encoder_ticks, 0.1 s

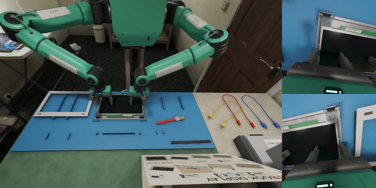R joints 93 50 -123 118 -102 58 -105, 474 -234 33, 1 7 -100, -10 -99 -7, 70. L joints 88 12 -114 99 -96 62 -97, 493 -36 33, -1 -6 -100, -10 -99 6, 70. Torso joints 715. Base. Camera 989 -106 640, -68 12 -72, 13 99 5
3104,2622,654,3386,884,2713,851,70,3054,2184,746,3179,958,2756,949,70,715,0,0,2048

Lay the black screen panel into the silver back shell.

3104,2629,655,3387,887,2708,844,70,3055,2191,748,3185,957,2753,951,70,715,0,0,2048
